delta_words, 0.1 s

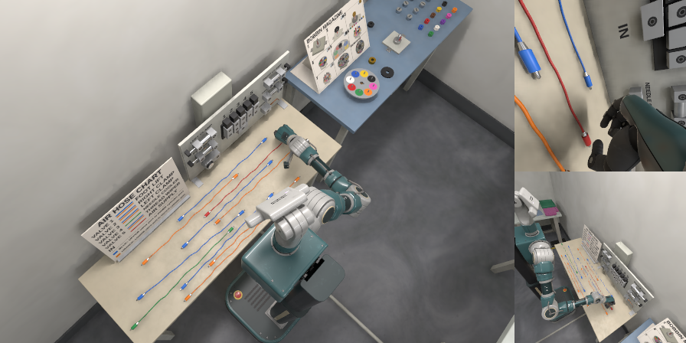R 210 1662 883, 30 82 48, -85 0 53, 11, tips 17 28 107, 18 65 108, 6 43 74, -10 40 66, -21 39 59. Base. Camera 1702, 4 92 39, 100 -4 0

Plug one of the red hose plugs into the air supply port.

R right 7 down 11 away 10 tipaway 2 cw 5 tipright 1 close 2t500502499i500498500m500500500r500500499l500500500 B500500500
